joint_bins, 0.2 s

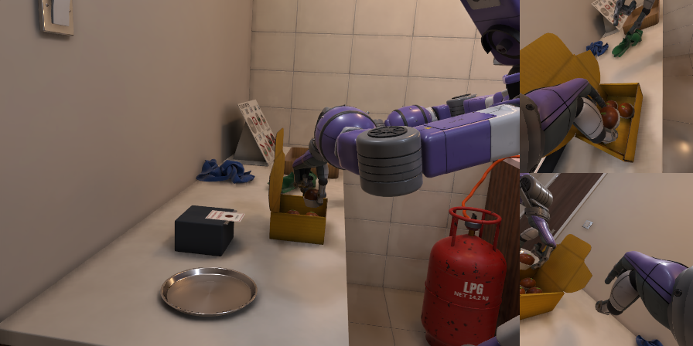R joints 108 66 -97 100 -148 -17 -132, 594 -159 177, 49 56 -67, 45 50 74, 25, tips 15 19 124, 15 74 126, 6 43 74, -10 40 66. L joints 100 49 -75 113 63 -60 33, 521 84 104, -5 -8 -100, -83 55 0, 28, tips 15 -17 124, 15 -76 125, 6 -43 68, -10 -41 61. Torso joints 387. Base. Camera 176 1079 399, 43 -87 -22, -89 -45 5

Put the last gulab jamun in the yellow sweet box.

128 128 128 128 128 128 128 65 128 128 128 128 128 128 128 128 128 128 128 128 122 127 126 125 122 133 127 35 128 128 128 128 128 128 128 128 128 128 128 128 128 128 128 128
